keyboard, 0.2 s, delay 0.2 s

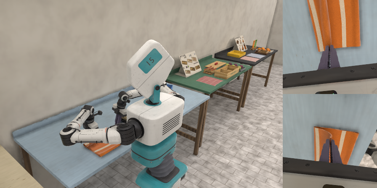R -160 983 1589, -20 98 0, 72 15 -67, 5. L -323 988 1424, -1 98 20, 73 14 -67, 3. Base. Camera 1880, 1 41 91, 100 -3 0

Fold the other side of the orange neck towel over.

R> d11 f10 s9 i3 j3 x1 L> d9 f9 s8 i3 j3
